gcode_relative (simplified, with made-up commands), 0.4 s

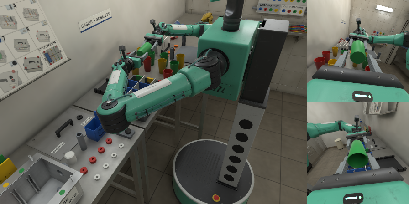R 505 -17 1103, -5 98 -21, 100 5 -1, 57. L 501 66 1105, 5 -100 0, -100 -5 1, 64. Base. Camera -105 993 1618, 40 -68 -61, -88 -48 -4

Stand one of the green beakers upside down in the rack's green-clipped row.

T1 G91 G1 X0.2 Y-0.3 Z-0.1 A0.0 B0.0 C0.0 S49.8
T2 G91 G1 X0.8 Y-10.4 Z0.1
